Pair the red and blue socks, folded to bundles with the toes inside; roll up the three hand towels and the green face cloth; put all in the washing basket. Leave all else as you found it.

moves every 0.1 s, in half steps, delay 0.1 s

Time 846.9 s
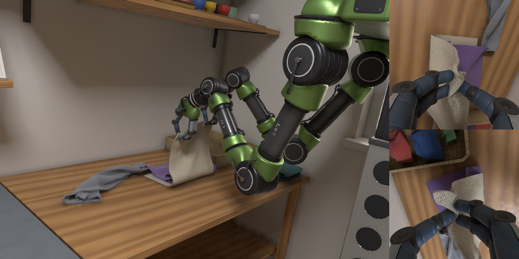C513 R522573607484598515569522431000t500493642i512509645m488508644e605580567 L497583570483597515421478558001t500509642i512491644m488490644e558587497

R467486533504500505500 L467484529504500505500
R465486532506500506500 L466484531506500506500
R465486532 L467486529
R465486532506500506500 L467484529507500504500
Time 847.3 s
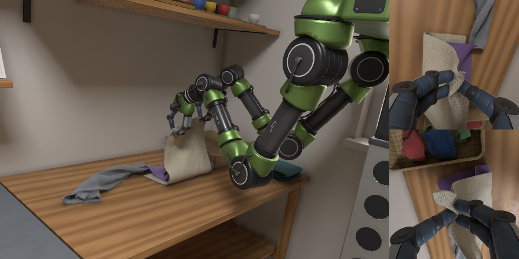C513 R516571613481597517568525431000t500493642i512509645m488508644e601577570 L491580575481597517422475557001t500509643i512492644m488490644e554585501

R468486532 L470486528
R479490522 L480488520504500505500
R490492512
L499496502
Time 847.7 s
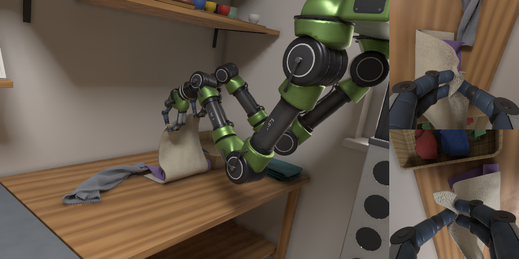C513 R510569619479596519567528432000t500493642i512509645m488508644e597574572 L485578580479596519422472556001t500509643i512492644m488490644e551583505

hold
R501498498502500501500 L501498498500500500500
hold
hold
